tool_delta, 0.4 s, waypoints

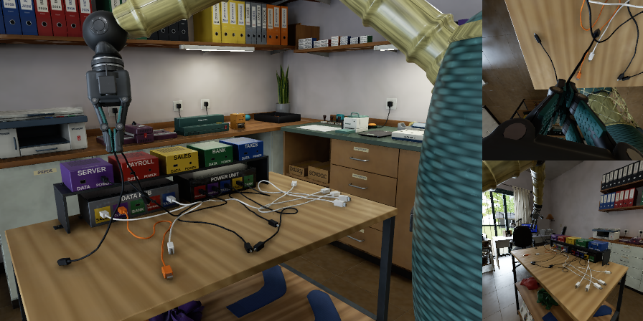R -261 131 735, 7 97 -25, 97 0 25, 3. Base. Camera 398, -1 23 97, 100 2 0

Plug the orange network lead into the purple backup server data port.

R522521465500500501497 B500500500
